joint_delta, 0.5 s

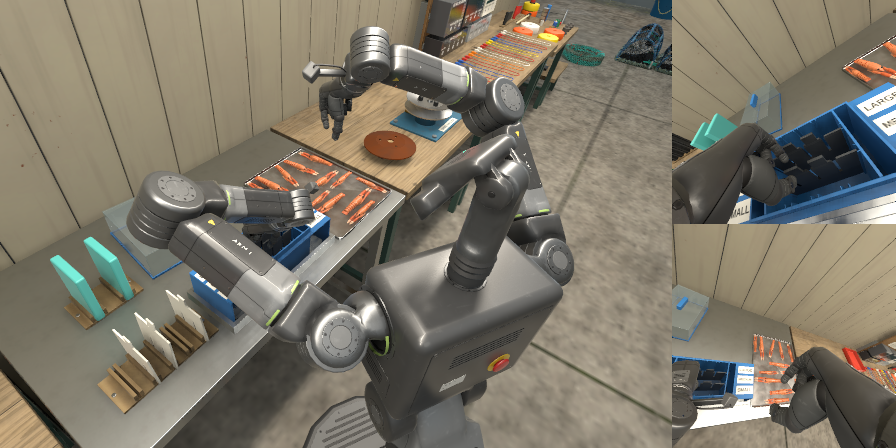R joints 128 7 -78 80 -92 102 -107, 434 51 1309, 0 0 -100, 100 0 0, 19, tips 15 23 124, 15 71 125, 7 44 75, -10 40 66, -21 39 59. L joints -56 142 50 124 63 -79 127, 451 213 996, 8 -1 -100, -78 -62 -6, 11, tips 15 -29 124, 15 -65 125, 6 -44 72, -10 -40 65, -22 -40 58. Torso joints 315. Base. Camera -274 393 1753, 65 -35 -68, -41 -91 7

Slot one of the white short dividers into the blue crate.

R499501500500500500499500t500500500i500500500m500500500r500500500l500500500 L611311440574467592249499t500500500i500500500m500501502r500500501l501501502 B500500500
